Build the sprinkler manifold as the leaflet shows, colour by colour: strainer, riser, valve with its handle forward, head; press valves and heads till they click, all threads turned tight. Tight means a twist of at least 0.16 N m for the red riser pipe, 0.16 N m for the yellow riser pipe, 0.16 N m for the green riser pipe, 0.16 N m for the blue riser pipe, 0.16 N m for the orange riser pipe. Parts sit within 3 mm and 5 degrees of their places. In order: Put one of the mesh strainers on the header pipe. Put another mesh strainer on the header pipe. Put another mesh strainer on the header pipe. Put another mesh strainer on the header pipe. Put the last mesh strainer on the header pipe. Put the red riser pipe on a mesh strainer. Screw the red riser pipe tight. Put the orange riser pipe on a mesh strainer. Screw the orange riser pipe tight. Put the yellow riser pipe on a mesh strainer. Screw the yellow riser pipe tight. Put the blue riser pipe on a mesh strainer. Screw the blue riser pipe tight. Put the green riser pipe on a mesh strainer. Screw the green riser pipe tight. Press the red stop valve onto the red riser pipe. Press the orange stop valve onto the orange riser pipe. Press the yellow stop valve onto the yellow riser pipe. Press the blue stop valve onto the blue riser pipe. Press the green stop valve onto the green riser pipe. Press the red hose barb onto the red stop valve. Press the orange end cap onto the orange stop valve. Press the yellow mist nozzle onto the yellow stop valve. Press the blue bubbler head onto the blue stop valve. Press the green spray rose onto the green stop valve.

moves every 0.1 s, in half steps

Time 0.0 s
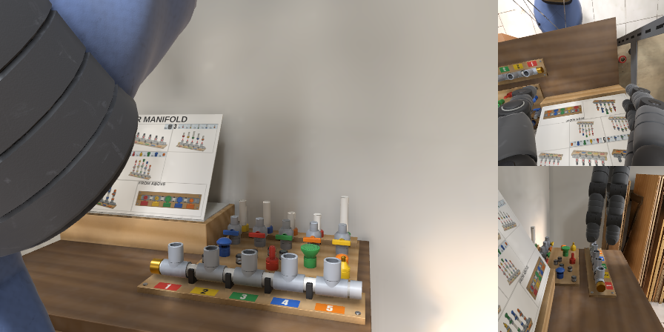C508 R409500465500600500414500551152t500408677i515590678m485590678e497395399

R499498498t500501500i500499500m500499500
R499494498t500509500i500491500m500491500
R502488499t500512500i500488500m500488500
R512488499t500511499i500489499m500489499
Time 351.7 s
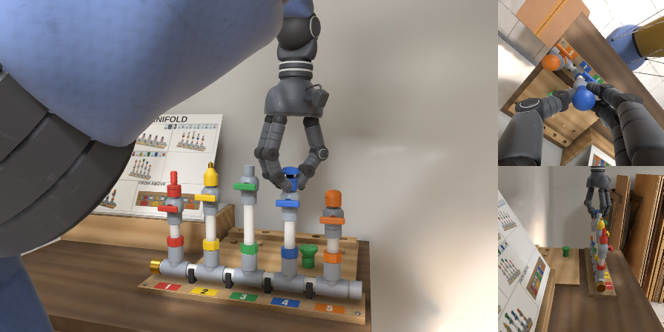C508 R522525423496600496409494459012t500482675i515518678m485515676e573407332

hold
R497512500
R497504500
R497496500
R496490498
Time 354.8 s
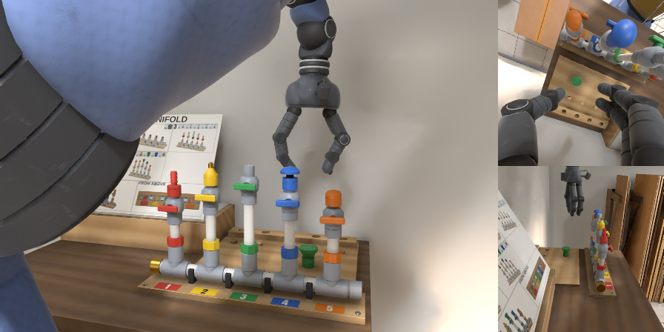C508 R534524449495600498400495499055t500461677i515539678m485538678e568408346

R511590527503536498500e529560541
R507596520503534498500e529562535
R504602512503532498500e528564534
R500596507503530498500e527562529
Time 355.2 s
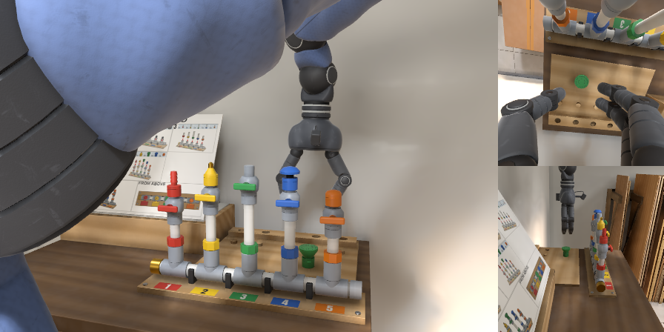C508 R536546453497600499403497524055t500461677i515539678m485538678e574420355

R498586501502524499500e524556525
R499566498502514499500
R498542497502506499500
R496522498
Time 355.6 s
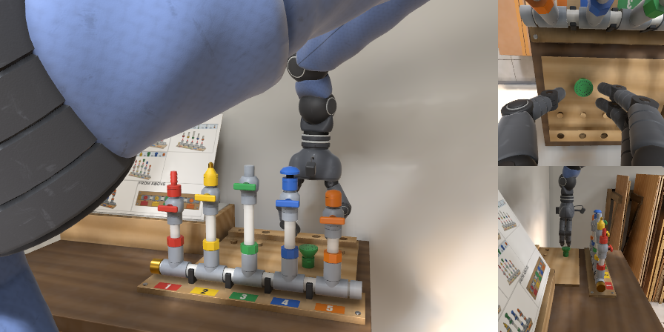C508 R536559453497600500406497533055t500461677i515539678m485538678e577429359

R497512500
R497504500
R497500500
hold
hold
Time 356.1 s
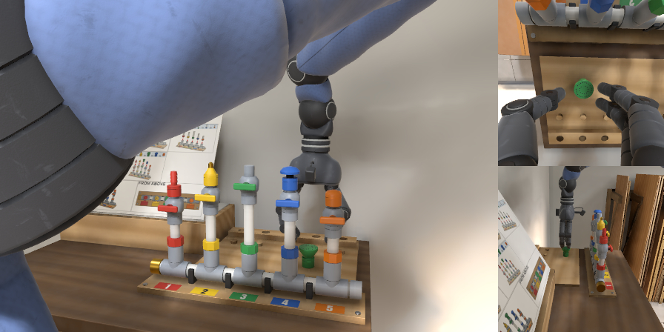C508 R536561453497600500406497533055t500461677i515539678m485538678e578431360

hold
hold
R493518500t500505500i500495500m500494500
R490538500e515542513
R493546500t500505500i500495500m500494500e524560512
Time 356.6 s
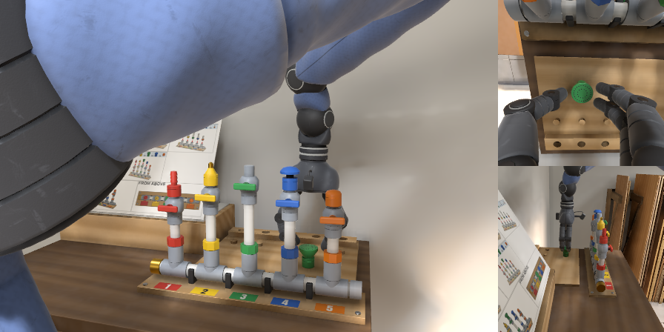C508 R535566453497600500406497533046t500465677i515535678m485533678e579434362

R497542500t500505500i500495500m500494500e520550510
R496530498t500505500i500495500m500494500
R496518498t500505500i500495500m500494500
R496508498t500505500i500495500m500494500
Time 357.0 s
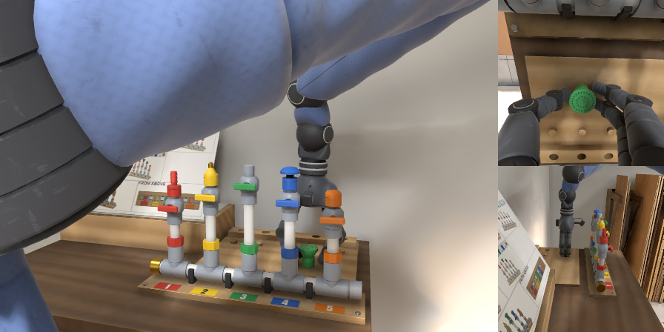C508 R535573453497600500406497533034t500471677i515529678m485527678e581441364

Rt500505500i500495500m500494500
Rt500505500i500495500m500494500
Rt500505500i500495500m500494500
Rt500505500i500495500m500494500
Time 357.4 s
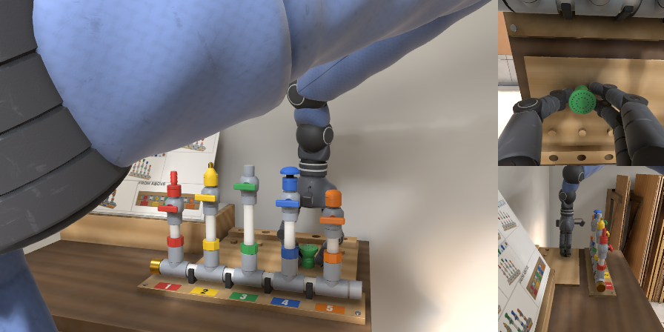C508 R535573453497600500406497533022t500477677i515523678m485520679e581442364

Rt500502500i500495500m500498500
R497498500t500500499i500495500m500499499
Ri500495500
Ri500495500
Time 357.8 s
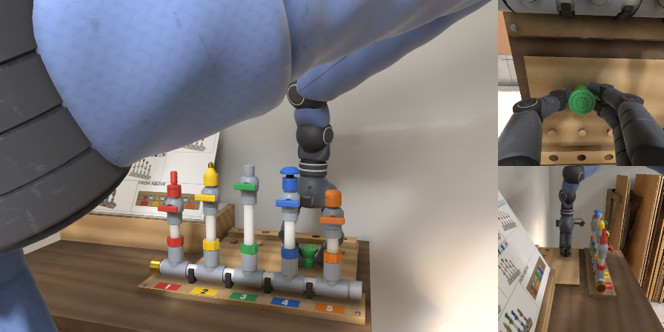C508 R535573453497600500406497533020t500476676i515518678m485520678e581442364

Rt500504499i500498499m500496499
Rt500510497i500495498m500492498
Rt500513496i500494497m500491497
R497496500i500493497
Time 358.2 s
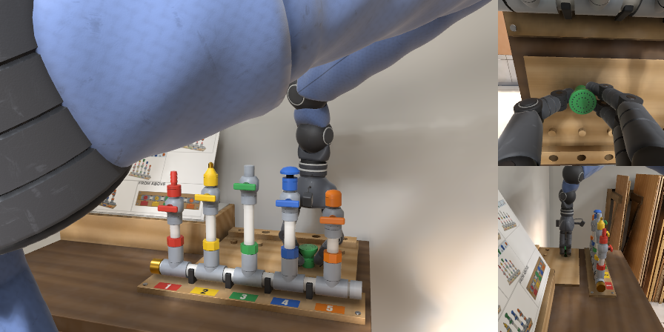C508 R535573453497600500406497533017t500478676i515517678m485519678e581442364

R497490500i500492497m500491497
R497480500500502500500m500490497
R497466500t500511496
R496450498500504500500t500512496
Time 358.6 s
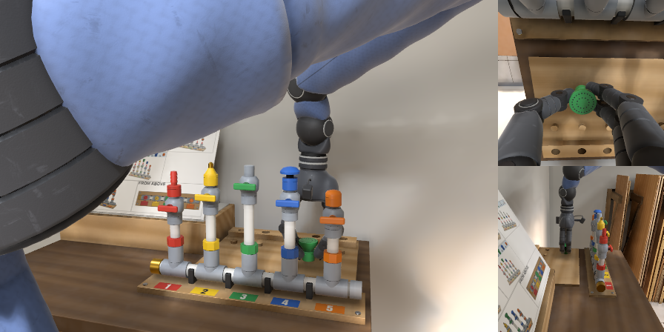C508 R535568453497600500406497534017t500478676i515517678m485518678e581440363

R493426498500508500500i500491497e494466479
R490408493500510500500m500489496e489452473
R484398489500512500500t500513495i500490496e490452470
R478396484500512500500t500514495m500488496e490456470
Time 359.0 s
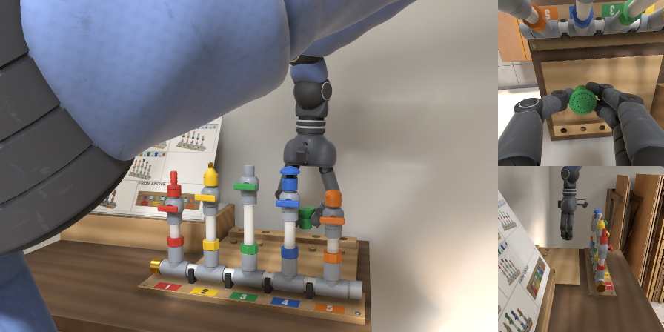C508 R533548451497600501409497542016t500479676i515517678m485518678e579430356

R471398479500514500500i500489495m500487495e487456470
R464404472498516501500i500489496e485456471
R456408468498516501500
R448414462498514501500t500515494
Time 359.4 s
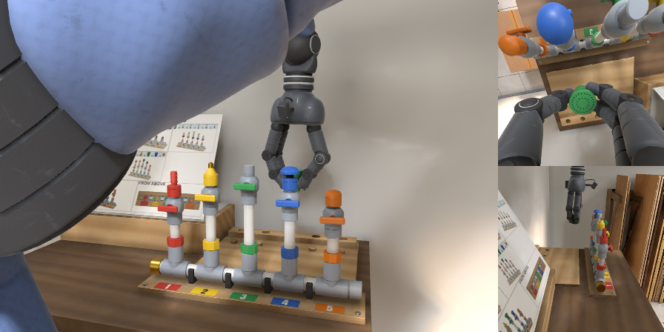C508 R524527445497600502415496552016t500479676i515517678m485518678e576420349

R443420455497514500500
R439424453498514501500e484462469
R435428451498514501500
R436434448498514501500e483466471
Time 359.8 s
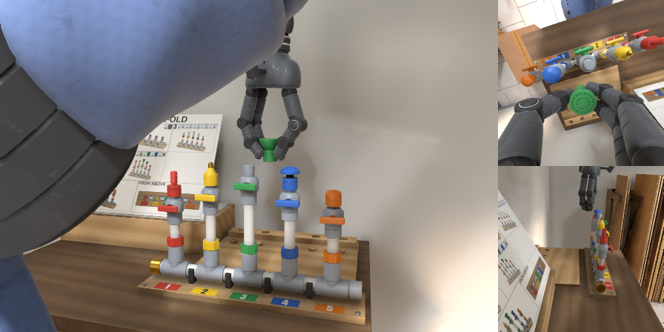C508 R511511435497600502421496561016t500479676i515517678m485518678e572411342

R439456453498510501500e476456468
R446482458498506501500e478462474
R466504475498504501500
R488520491
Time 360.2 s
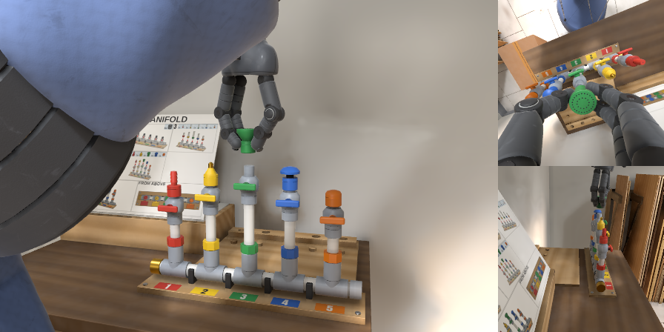C508 R502508428497600502424496565016t500479676i515517678m485518678e568403337

R499520498
R498510501
R494502499
hold
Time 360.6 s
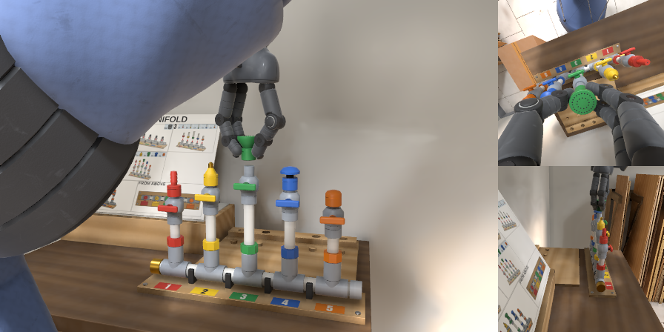C508 R503511428496600502424496565016t500479676i515517678m485518678e569405338

hold
hold
hold
hold
R499504498497500500500
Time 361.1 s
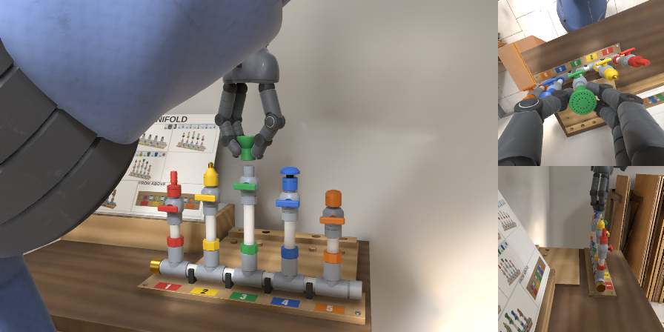C508 R503511428496600502424496565016t500479676i515517678m485518678e569405338

R500508497496500501500
R500510500496500501500
R499508498
R496510498
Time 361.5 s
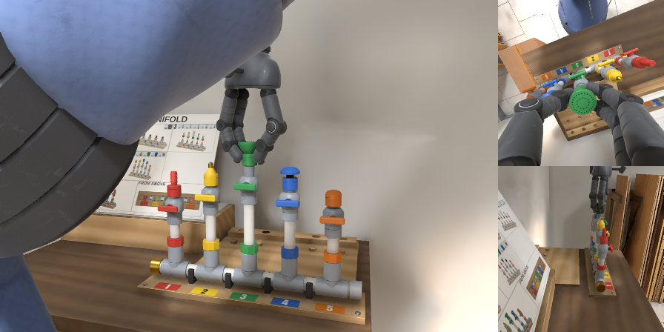C508 R503513427496600499424497565016t500479676i515517678m485518678e569406340

R496510498
R497506500
hold
hold
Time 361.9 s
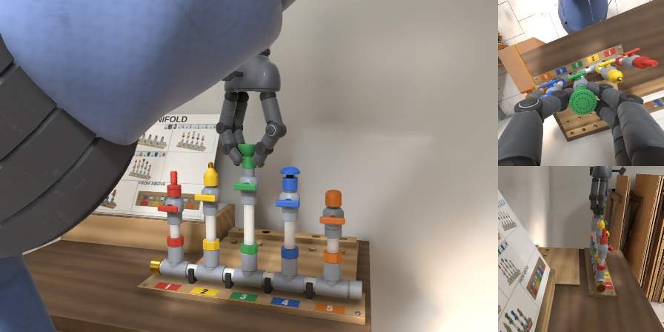C508 R503514427496600499424497565016t500479676i515517678m485518678e570407340

R499502498t500518493i500486495m500484494
R499504498t500530485i500477490m500475489
R499508498t500537479i500471486m500469485
R499514498t500537479i500470485m500468484e504504502
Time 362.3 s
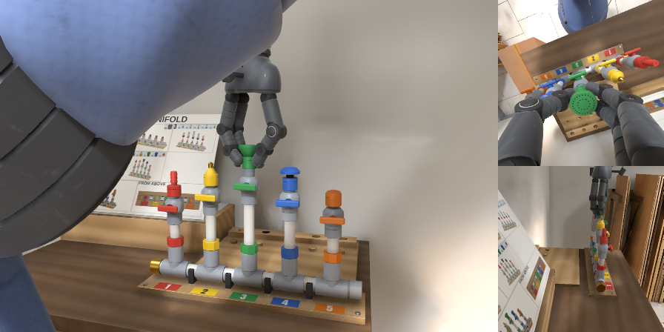C508 R503515427496600499424497565014t500481675i515517677m485518678e570408340

R499516498
R497514500
R499518498
R499520498
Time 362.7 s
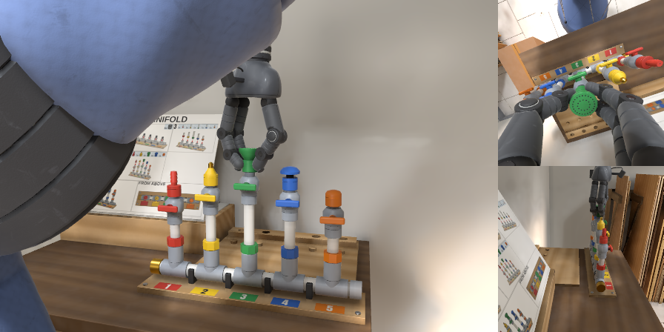C508 R503517427496600500424497565013t500481675i515516677m485518677e570408341

R499524498
R499526498
R499518498
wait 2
R499510498
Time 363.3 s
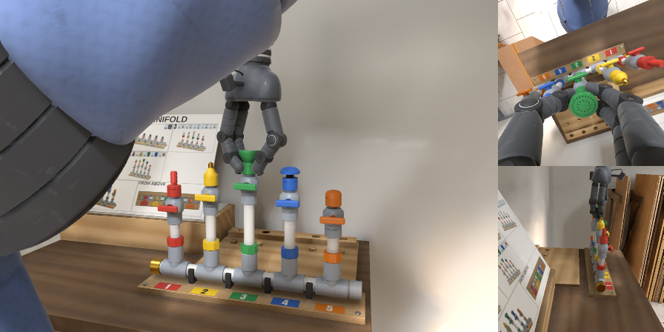C508 R503519427496600500424497565013t500481675i515515676m485518677e571409341

R499502498
R499496498
R499492498
R498490497
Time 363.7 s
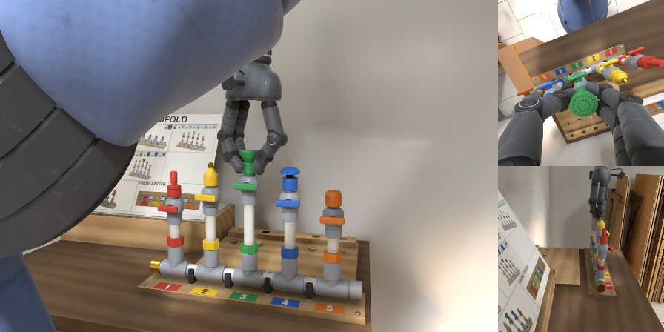C508 R503518427495600499424497565013t500481675i515516677m485518678e571409341

hold
hold
R497492500
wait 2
R497496500
R496502498
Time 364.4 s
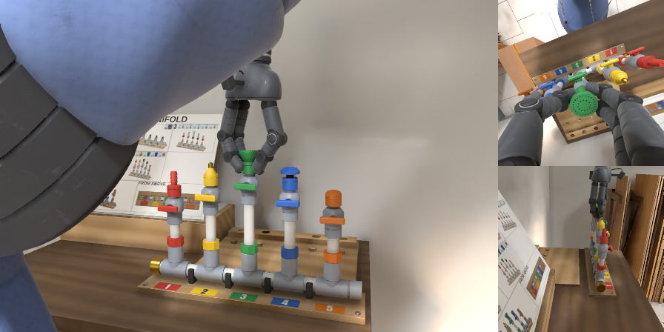C508 R503518427496600499424497565013t500481675i515516677m485518678e571409341

R495504496
R494506495
hold
hold
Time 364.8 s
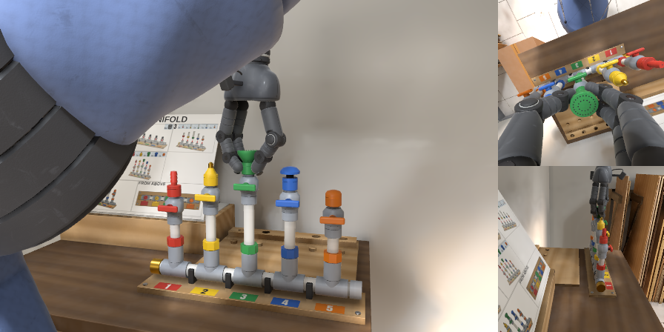C508 R503518427496600500424497565013t500481675i515516677m485518678e571409341

hold
Rt500519492i500485494m500483494
Rt500499500i500499500m500499500
Rt500499500i500501500m500501500
Rt500498500i500502500m500503500
Rt500498500i500503500m500503500
Rt500492500i500510500m500509499
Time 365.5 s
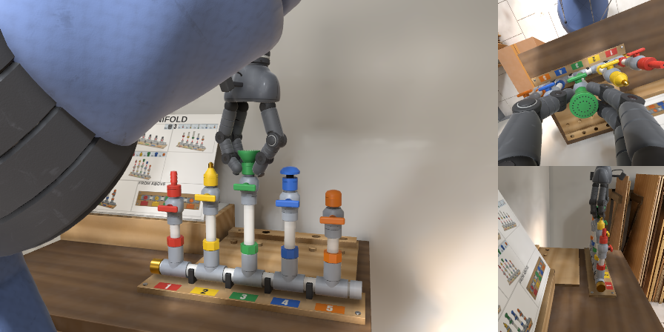C508 R503519427496600499424497565020t500478675i515518677m485522678e571409342

Rt500481501i500522501m500519500
Rt500482501i500524500m500518500
Rt500489501i500514500m500512500
Ri500505500m500504500
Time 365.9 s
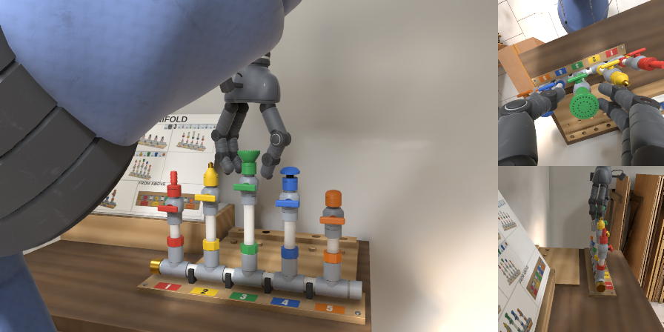C508 R503519427496600499424497565058t500460676i515541677m485540678e571409342

Rt500499500
Rt500499500
R496488498
R496470498i500499500e493488485
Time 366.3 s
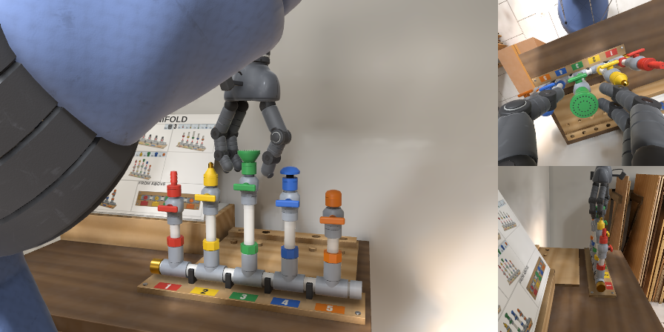C508 R503518427496600499424497565060t500458676i515541678m485540678e571409342

R496448495502498499500e488476474
R493426490502492499500e485468467
R490416480500482500500e473452455
R486422468499474498500e462440441
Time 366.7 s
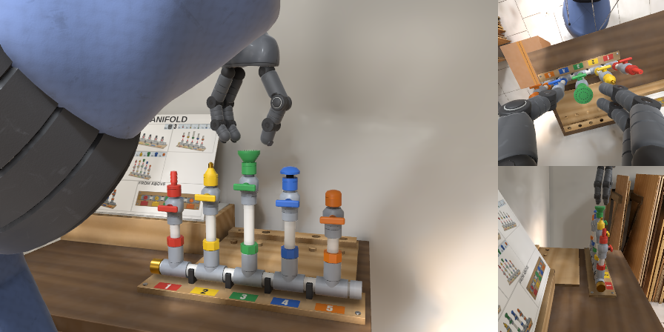C508 R502502423496600500418497557059t500458676i515541678m485540678e566400334

R484428462502468499500e467450440
R484434462502466499500e479466446
R487438462500468500500e484476452
R487442462499472498500
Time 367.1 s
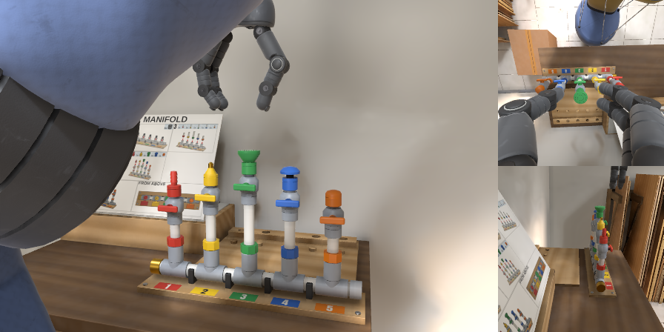C508 R499488415497600500406497535059t500458676i515541678m485540678e560391321

R487462470499480498500
R489494483
R496512495498498501500
R500512500
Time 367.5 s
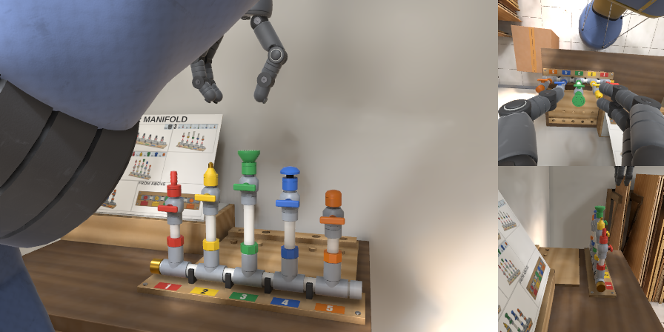C508 R498486412497600499404497529059t500458676i515541678m485540678e559390317

R497506500500500500500
hold
hold
R497498500
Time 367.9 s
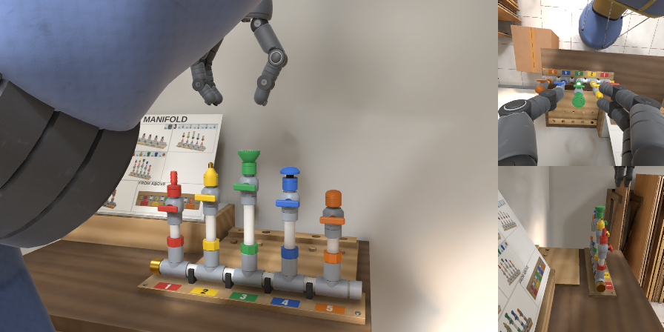C508 R498487412497600500404497529059t500458676i515541678m485540678e560390318

hold
hold
hold
R494498499
hold
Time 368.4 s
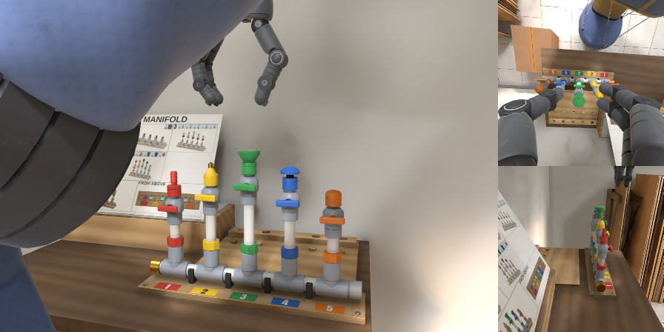C508 R498487412497600500404497529059t500458676i515541678m485540678e560391318

hold
hold
hold
R497498500
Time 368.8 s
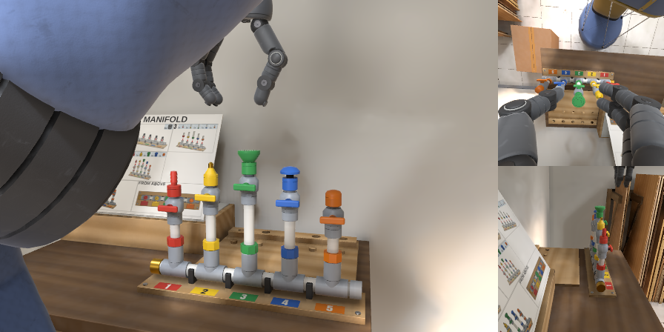C508 R498487412497600500404497529059t500458676i515541678m485540678e560391318

hold
hold
hold
hold
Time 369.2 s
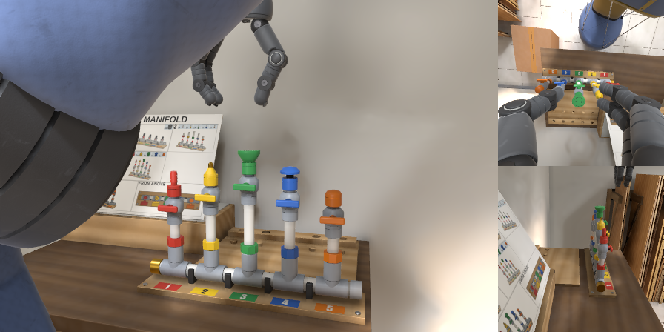C508 R498487412497600500404497529059t500458676i515541678m485540678e560391318

done
